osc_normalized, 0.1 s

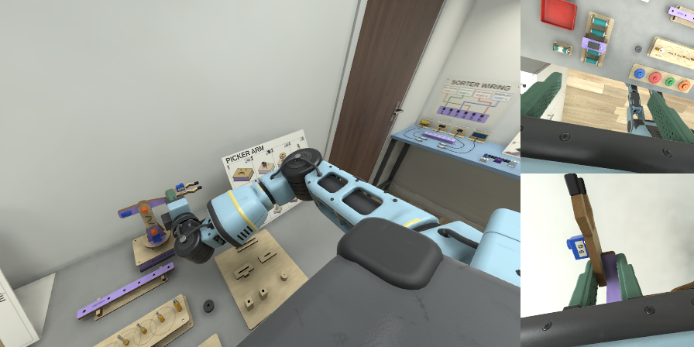R 625 -90 190, 100 -2 0, 0 1 -100, 24. L 373 400 418, 0 0 -100, 0 -100 0, 110. Base. Head -37 35. Camera 116 -53 579, 66 -49 -57, -60 -80 0

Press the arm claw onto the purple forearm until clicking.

[0.000, 0.000, 0.000, 0.001, 0.005, 0.001, 0.09, 0.000, 0.000, 0.000, 0.000, 0.000, 0.000, -1.00, 0.000, 0.000, 0.000, 0.000, 0.000]
